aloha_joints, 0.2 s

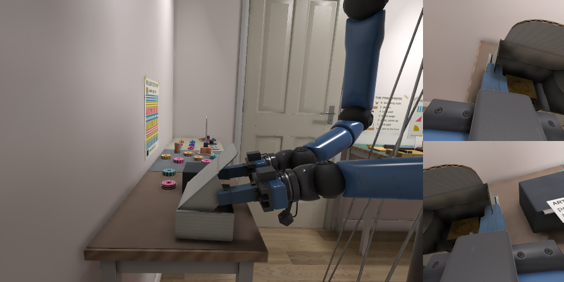R joints -40 -14 90 -88 -38 99, 488 -53 878, 98 2 -21, 1 -100 -3, 1. L joints -34 -18 93 -89 -38 101, 481 107 877, 97 8 -21, 8 -100 4, 1. Torso joints 735. Base. Camera 485 569 1077, 6 -98 -17, -100 -6 4
[-0.597, -0.309, 1.620, -1.556, -0.656, 1.757, 0.01, -0.697, -0.242, 1.568, -1.539, -0.664, 1.735, 0.01, 0.735, 0.000, 0.000, 0.000]

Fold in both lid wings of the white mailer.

[-0.605, -0.299, 1.557, -1.699, -0.676, 1.911, 0.25, -0.708, -0.231, 1.503, -1.668, -0.693, 1.874, 0.00, 0.735, 0.000, 0.000, 0.000]
